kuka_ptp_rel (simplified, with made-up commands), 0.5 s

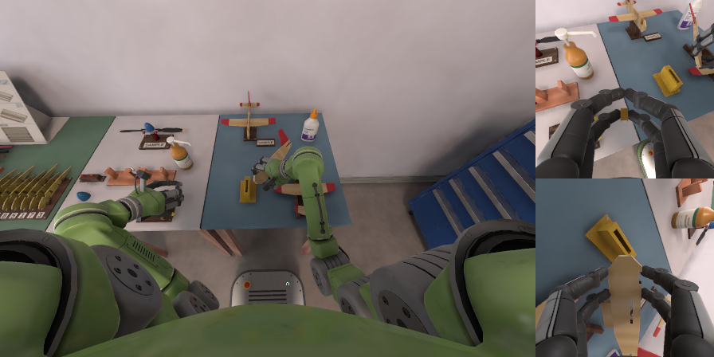R joints -15 -3 16 118 64 -122 15, 485 9 121, 38 49 -79, 49 62 62, 43, tips 18 -30 147, 18 30 146, -18 30 146, -18 -29 146. L joints 49 -22 27 136 104 -143 106, 391 290 191, 69 -26 -67, -35 -94 0, 0, tips 18 6 146, 18 -7 146, -18 -12 147, -18 11 147. Torso joints 744. Base. Camera 100 -1 715, 53 -1 -85, -2 -100 0

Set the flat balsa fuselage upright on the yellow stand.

R: PTP_REL {A1 4.58, A2 -3.64, A3 -4.06, A4 1.73, A5 14.30, A6 10.10, A7 -21.86}
R: GRIP(28.1)
L: GRIP(0.3)
